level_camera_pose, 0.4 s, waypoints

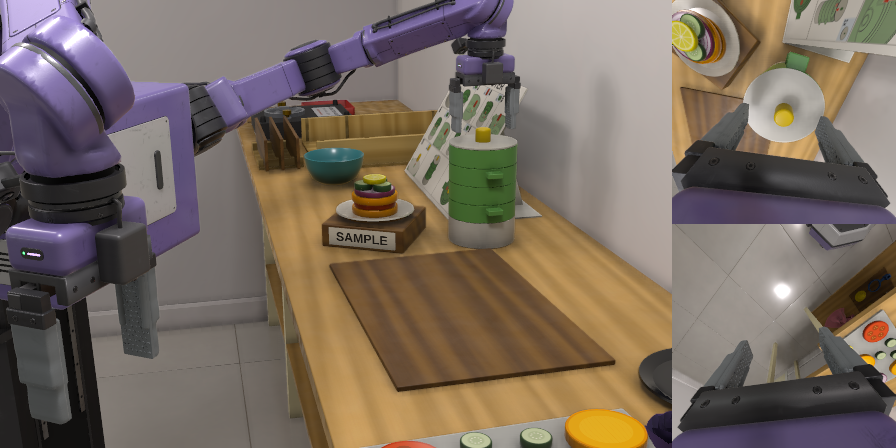R -185 294 575, 0 100 0, 40 0 92, 94. L 260 320 1558, 0 100 0, 98 0 21, 94. Base. Camera 543, -1 31 95, 100 3 0
R454574394500600500540500592094 L565580639500600500598500521094 B500500500

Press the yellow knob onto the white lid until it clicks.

L561571622500600500598500521094
